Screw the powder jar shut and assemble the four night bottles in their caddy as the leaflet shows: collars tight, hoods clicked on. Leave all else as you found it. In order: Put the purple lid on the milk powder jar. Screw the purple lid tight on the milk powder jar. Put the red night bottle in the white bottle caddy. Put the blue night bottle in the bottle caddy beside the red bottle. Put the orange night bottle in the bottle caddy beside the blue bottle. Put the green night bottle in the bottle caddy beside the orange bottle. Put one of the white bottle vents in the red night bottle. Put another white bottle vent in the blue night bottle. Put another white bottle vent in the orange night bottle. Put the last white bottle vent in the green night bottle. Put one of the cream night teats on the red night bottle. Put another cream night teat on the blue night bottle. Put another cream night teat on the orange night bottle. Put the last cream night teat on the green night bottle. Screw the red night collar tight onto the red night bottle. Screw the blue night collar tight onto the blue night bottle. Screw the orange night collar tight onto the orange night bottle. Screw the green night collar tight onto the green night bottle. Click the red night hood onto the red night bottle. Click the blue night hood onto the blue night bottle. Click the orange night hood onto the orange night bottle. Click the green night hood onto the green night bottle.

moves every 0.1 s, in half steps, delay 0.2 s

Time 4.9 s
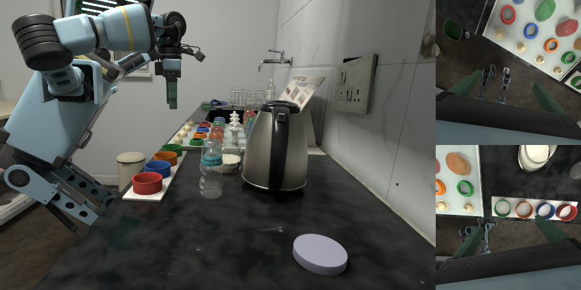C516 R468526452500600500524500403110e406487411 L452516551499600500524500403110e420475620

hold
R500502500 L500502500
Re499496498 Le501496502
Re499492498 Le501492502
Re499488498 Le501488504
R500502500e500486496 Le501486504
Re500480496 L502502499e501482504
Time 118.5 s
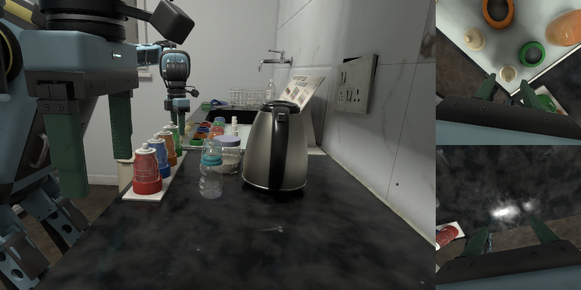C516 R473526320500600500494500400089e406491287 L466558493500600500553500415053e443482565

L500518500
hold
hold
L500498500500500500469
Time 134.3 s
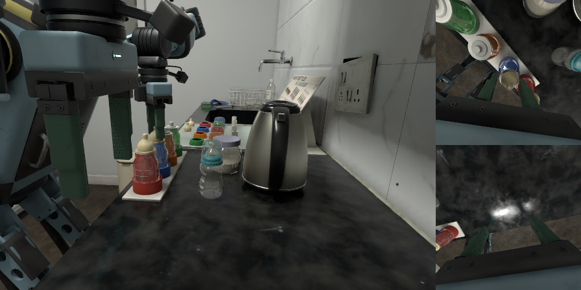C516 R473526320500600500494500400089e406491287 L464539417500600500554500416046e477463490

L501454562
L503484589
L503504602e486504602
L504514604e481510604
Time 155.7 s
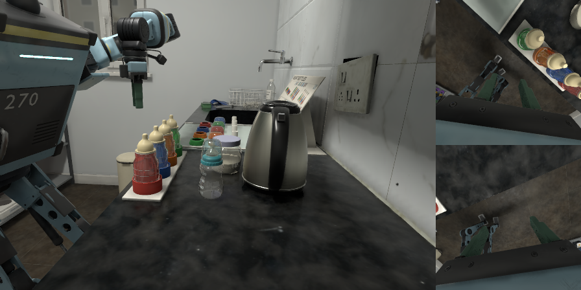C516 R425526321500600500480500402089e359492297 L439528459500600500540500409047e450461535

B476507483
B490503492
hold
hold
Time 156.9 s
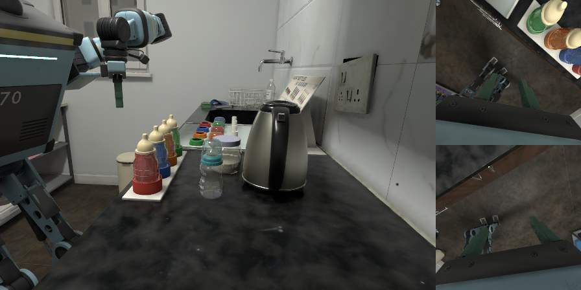C516 R404526323500600500473500404088e331492305 L427528460500600500535500406047e441461535

R545504560500494472500 L531482557500448500500
R550504567498494468500 L544500579500448500500e464516585
R550504567500494466500 L550514590498454501500e458530591
R549508571499492464500 L551522592500456500500e459540587
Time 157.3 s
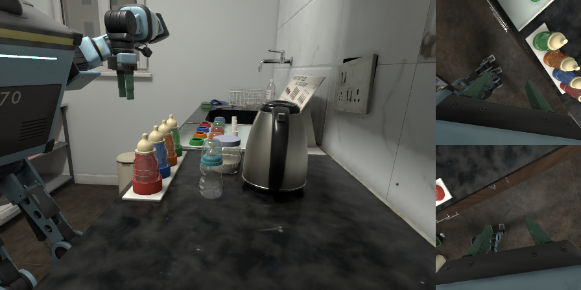C516 R413526335518598500478504403072e333492305 L431523469500600500560500420076e437460544

R550512577497494465500 L551526592500454500500e454540580
R549518582495494465500 L551528592500450500500e453546572
R550522584495494465500 L551526592500450500500e452544564
R545526583493496466500 L551526592502450499500
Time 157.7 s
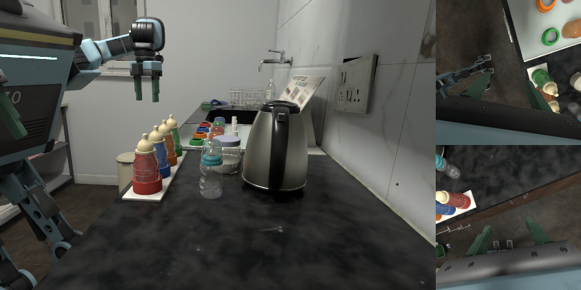C516 R424529351543590500484508402072e338494305 L443528489500600499584500446076e428468563

R542528580492496464500 L551526592502450499500
R541530576492496464500 L553528591500450500500
R538528571494496468500e564542522 L553528591500450500500
R526516544496498480500 L551526592502450499500
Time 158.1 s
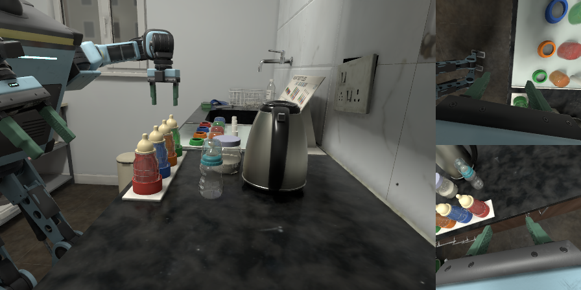C516 R433534369566575498489506401072e351500307 L454533509500600500598500482076e417478576

L546524585502454499500
L529516551500472500500
L510504515500490500500
R499502498
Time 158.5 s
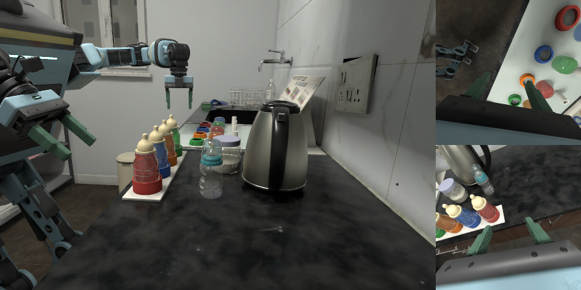C516 R438537377574567497491505401072e360506311 L464539528500600500599501517076e410485582

hold
L500500500
hold
R504504505499498496500 L500492500500496500500
R512510515496498491500 L500476500500490500500
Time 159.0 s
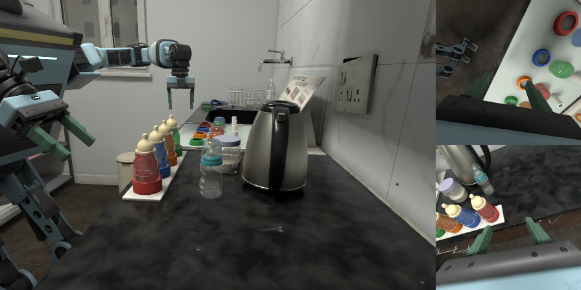C516 R438537377574567497491505401072e360506311 L465539528500600500598500519076e409485582

R522518528493498483500 L505470507500474500500
R527524537491498478500 L512478521500450500500
R526526546491498471500 L523494543500434500500
R526526554494498468500 L536512563500428500500
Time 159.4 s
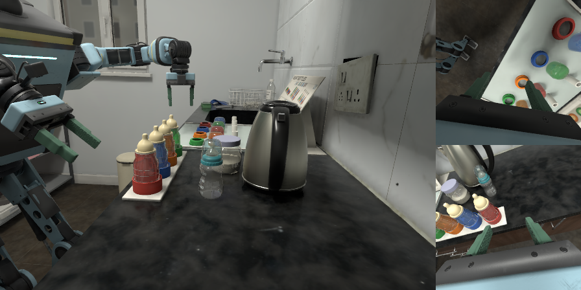C516 R440539380579561496493503400072e363510313 L465535529500600500596500529076e409485582

R523522553497498469500e534556538 L543526578500428500500
R522518545497498471500e526546535 L546536585500432500500e493504505
R523514532498500479500e521532526 L547540587499432498500
R527512515 L546540585499428498500
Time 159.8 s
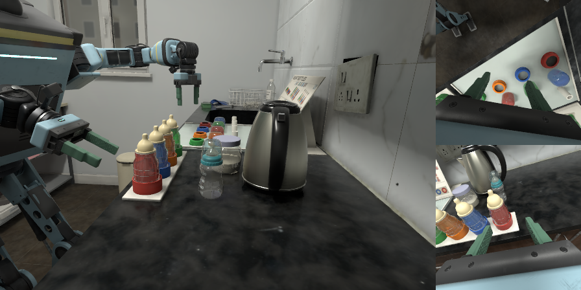C516 R446545391590543495495500400072e371523320 L472537541500600500568500573076e407487584

R523510504 L545542581500428500500
L542538576500432500500
R502502499 L535532562502444499500
R499500498 L526524544502460499500
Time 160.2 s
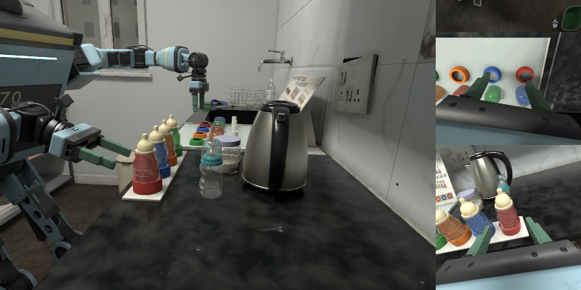C516 R451547396594534495494500400072e375527325 L482546560500600500521500598076e408487583

L517514526501476497500
L506504510499490498500
L501500502500498500500
hold
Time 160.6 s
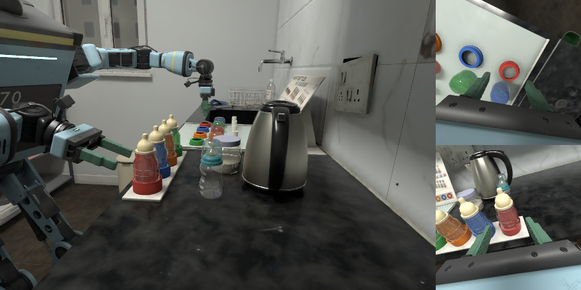C516 R451548396594534495495500400072e375527325 L488551570500600500488500599076e412487581

hold
R522502500 L500518500
R540506499 L500538500
R549512500 L500552500
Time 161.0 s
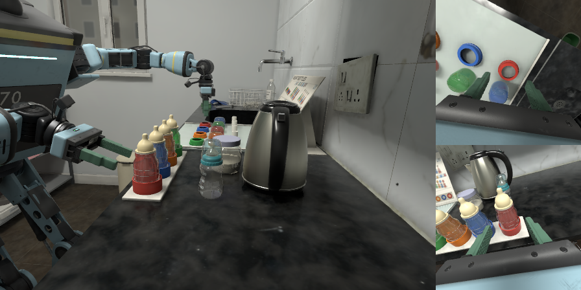C516 R451548395594534495495500400072e375527325 L488551570500600500487500599076e412487581

R549516498e517498511 L500552500
R540514497e514496509 L500542500
R530510499e511498506 L500530500
R517504500 L500516500
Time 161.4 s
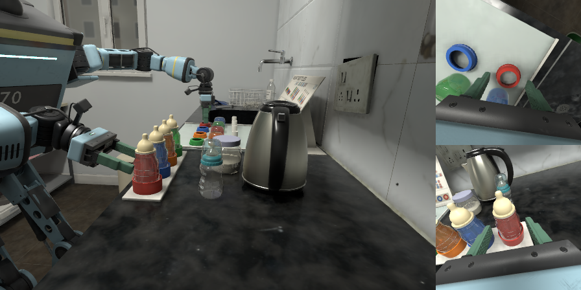C516 R461550395594534495494500400072e378527327 L488561570500600500487500599076e413489580

hold
hold
R498502501500500500473 L500500500500500500470
L500500500
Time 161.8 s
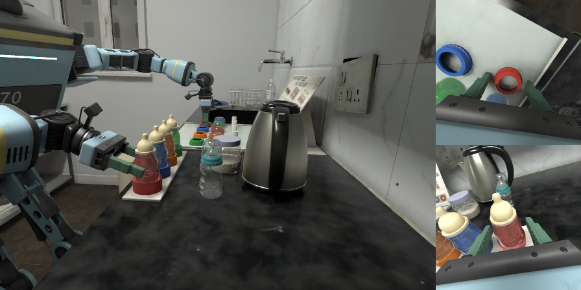C516 R466551395594534495495500400072e380527328 L488565571500600500487500599076e414490580

hold
hold
hold
hold
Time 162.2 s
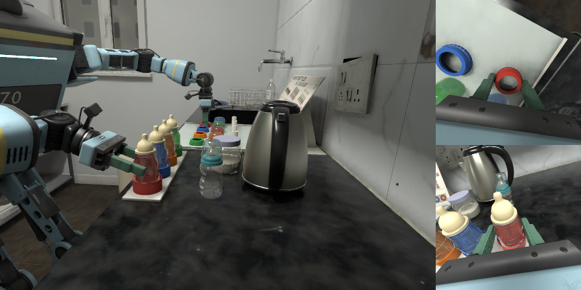C516 R465551395594534495495500400055e380527328 L488565571500600500487500599056e414490580

L500478500500498500500
L499454496500494500500
L497432482500486500500
L494422464500478500500
L490428437498474501500
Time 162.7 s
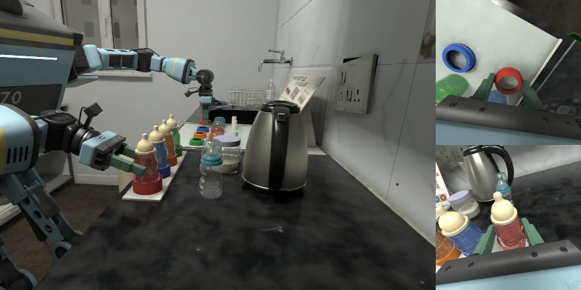C516 R465551395594534495495500400055e380527328 L488560570500600500485500599056e413489581

L489442416498474501500
L487460402501478502500
L486472394501480502500
L486480392498480501500e524480480
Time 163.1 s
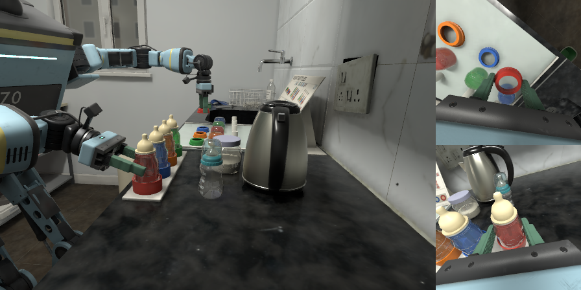C516 R465551395594534495495500400055e380527328 L486545557501600500468500595056e412487581

L485482394498478501500e529476476
L485482394498478501500e533472470
L486482392498478501500
L486482392498478501500
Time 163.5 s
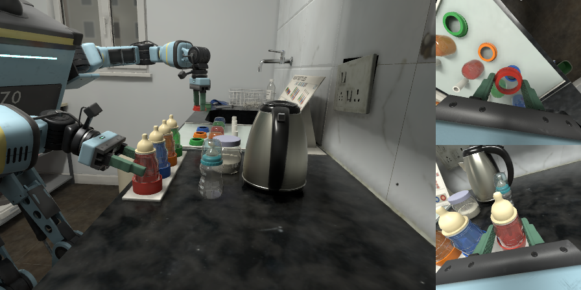C516 R465551395594534495494500400055e380527328 L483540534500600501453499588056e418482576

L486482392498478501500
L484482393498478501500
L486482394498478501500
L486482394498480501500e540466437
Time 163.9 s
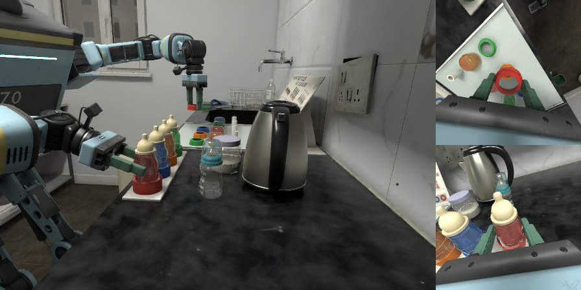C516 R465551395594534495495500400055e380527328 L480536511500600501439500579056e427477567

L486482394500480500500e538464432
L485480394500478500500
L484482393498478501500
L486482394498478501500
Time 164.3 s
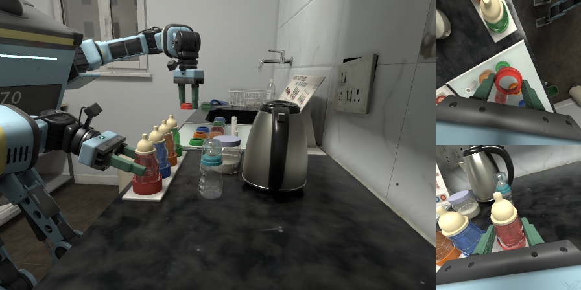C516 R465551395594534495495500400055e380527328 L476532487500600501427500568056e436470553

L486482394498480501500
L486482394500480500500
L484482393500478500500e515476406
L484482393497478499500
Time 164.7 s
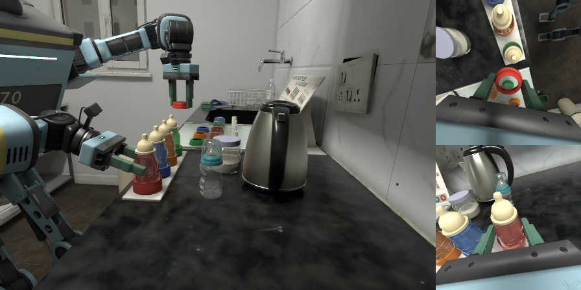C516 R465551395594534495495500400055e380527328 L473528464500600501417499555056e443466535

L485482394497480499500
L485482396500480500500
L486482394500478500500
L486482392498478501500
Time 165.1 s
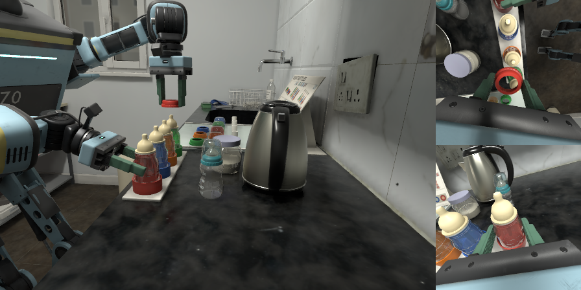C516 R465551395594534495494500400055e380527328 L469524440500600500409500541056e446462514

L486484394498480501500
L487490396499480498500
L485500396499478498500
L488522408499474498500
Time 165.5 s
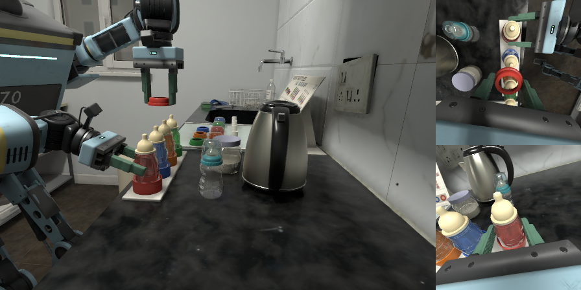C516 R465551395594534495495500400055e380527328 L466520417499600500403499526056e443462491

L491544426500474500500
L496550457498480501500
L500542483497486499500
L502522499499492498500
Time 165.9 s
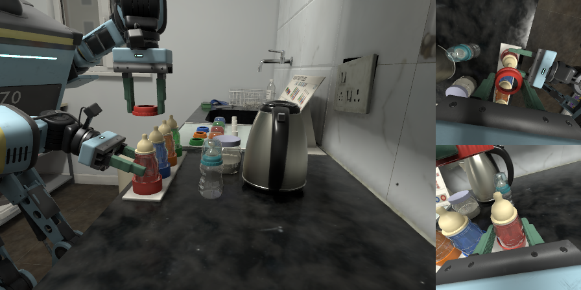C516 R465551395594534495495500400055e380527328 L463525397500600501400499507056e436468469

L501508502
hold
L500500500
L500502500
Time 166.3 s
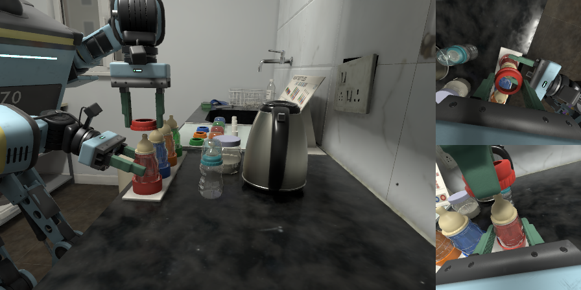C516 R465551395594534495495500400055e380527328 L463530395500600500400500500056e436471467

L499518498
L499536498
L499546498
L502546499
L502538499
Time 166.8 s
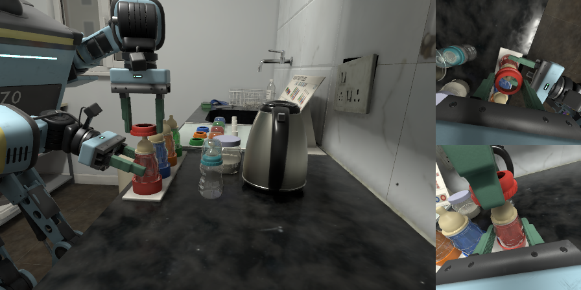C516 R465551395594534495495500400055e380527328 L463534394500600500400500501056e437473467

L500528500
L498522501
L500518500
L500512500
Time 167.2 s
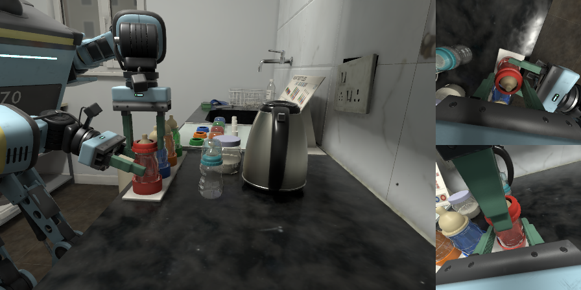C516 R465551395594534495495500400055e380527328 L463543394500600500400500501056e438477467

hold
hold
L502504499500524500500
L502504499500550500500
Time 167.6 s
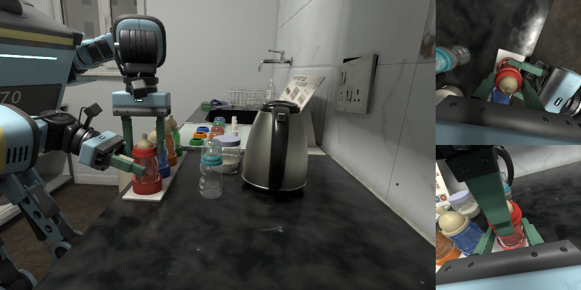C516 R465551395594534495495499400055e380527328 L463545394500600500400500501056e438478467

L500504500500578500500
L501504502499600498500
L501504502499610498500
L502504499501610497500
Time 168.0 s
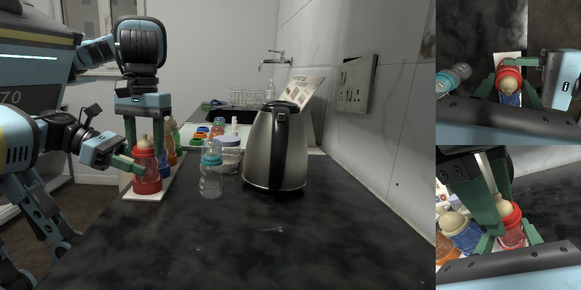C516 R465551395594534495495499400055e380527328 L463545394500600500410500543056e438479467

L502504499501610497500
L502504499501612497500
L503504501501612497500
L503504501499612498500
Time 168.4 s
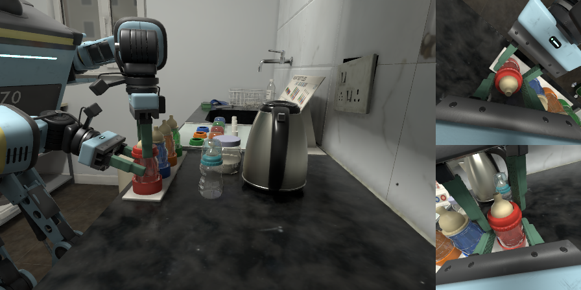C516 R465551395594534495494499400055e380527328 L463545394500600500471500596056e439481467

L501502502500612500500
L501502502501610497500
L503502501501610497500
L503502501502612499500e499502498
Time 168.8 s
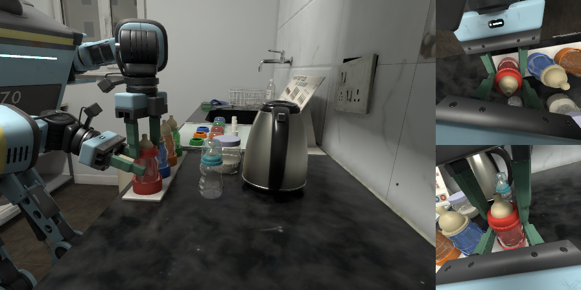C516 R465551395594534495495499400055e380527328 L463545394500600500552500585056e439483468

L503502501502612499500
L501502502501610497500
L503502501501610497500
L503502501501610497500
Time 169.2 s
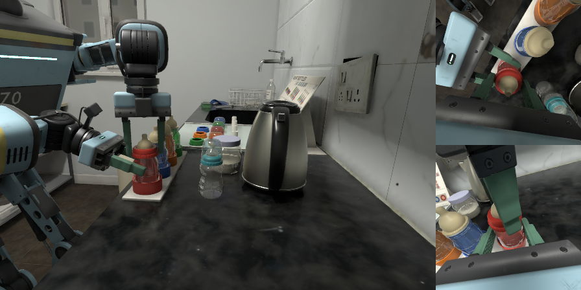C516 R465551395594534495495500400055e380527328 L463545394499600500598501518056e440484468

L503502501500610496500
L503502501500610496500
L503502501500610496500
R501500497503500501500 L503502501501608497500
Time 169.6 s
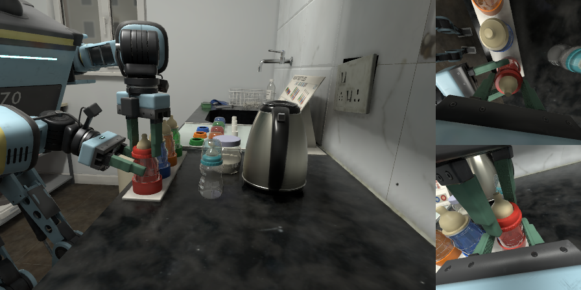C516 R465551395594533495495499400055e380527328 L462545394499600500579501439056e440485468

L502502499499610498500
L502500499499610498500
L502500499499610498500
R499500498 L503500501499610498500
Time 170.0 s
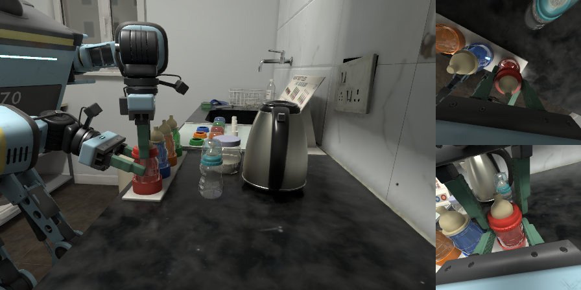C516 R465551395594534495495499400055e380527328 L463545394499600501509501400056e440487468

L501500502499610498500
L501500502499606498500
L503500501500586500500
L502500499500562500500
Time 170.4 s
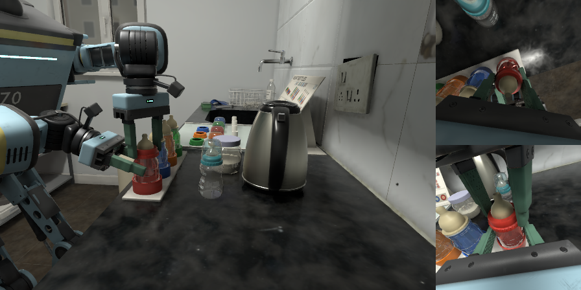C516 R465551395594534495495499400055e380527328 L463545394500600500432500426056e440488468

L500500500500534500500
L501500502
hold
hold
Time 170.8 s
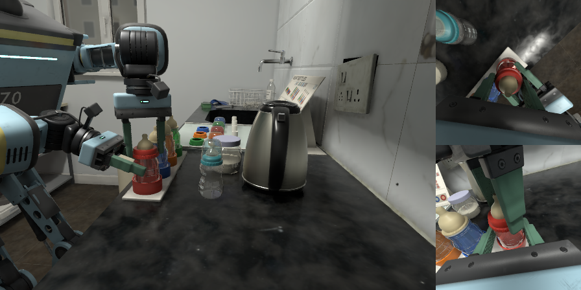C516 R465551395594534495495500400055e380527328 L463545394500600500409500458056e440488468

L500500500500500500500
hold
hold
hold
L500500500
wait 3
L500500500500500500512
hold
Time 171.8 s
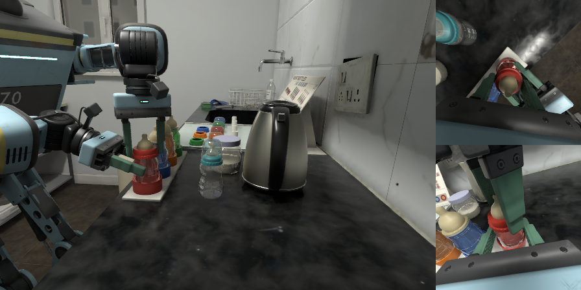C516 R465551395594534495495500400055e380527328 L463545394500600500409500458056e440488468

hold
hold
L500500500500494500500
L501500502500474500500
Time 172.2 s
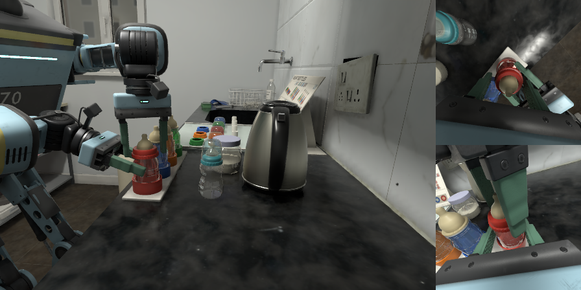C516 R465551395594534495495500400055e380527328 L463545394500600500409500458068e440488468

L503500501498450501500
L502498499498422501500
L500500500499400503500
L498500501499392503500
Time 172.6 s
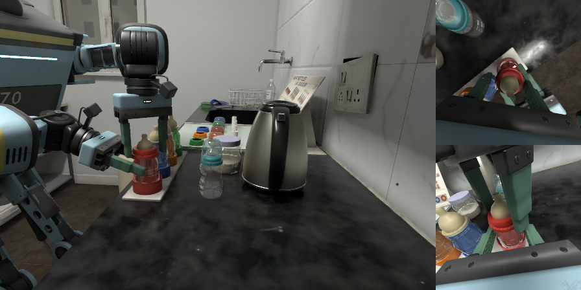C516 R465551395594534495495500400055e380527328 L463545394500600500424500435068e440488469

L500500500500392500500
L500500500500392500500
L499500498498390501500
L500500500498390501500
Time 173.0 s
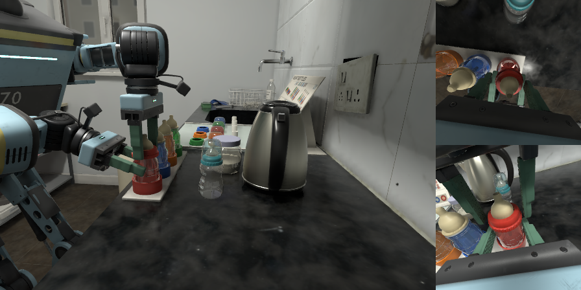C516 R465551395594534495495500400055e380527328 L463545394500600500495500400068e440488468

L500500500498392501500
L500500500498392501500
L500500500499390503500
L500500500499390503500
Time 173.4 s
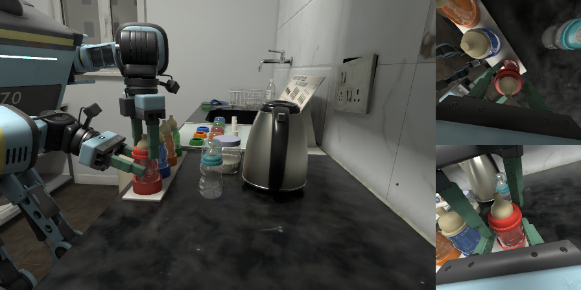C516 R465551395594534495495500400055e380527328 L463545394500600500570500429068e440487468

L500500500500392500500e497488499
L500500500500392500500
L500500500498390501500
L500498500498390501500
